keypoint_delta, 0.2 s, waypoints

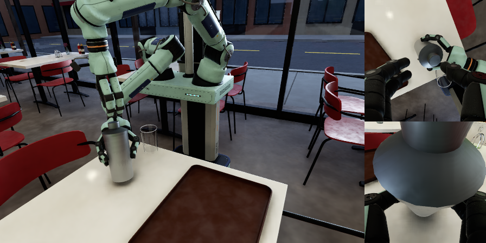R -251 455 669, 25 43 -87, -96 -1 -28, 70, tips 0 -47 176, 15 43 178, -15 47 178. L -251 260 675, 0 100 0, -56 0 83, 63, tips 0 44 177, 15 -42 178, -15 -42 178. Camera 1299, -2 44 90, 100 4 0

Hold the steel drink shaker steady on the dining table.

R504490484483525509510526517t500524495i500484497m500479497 L500500500497501503502501496t500500500i500500500m500500500
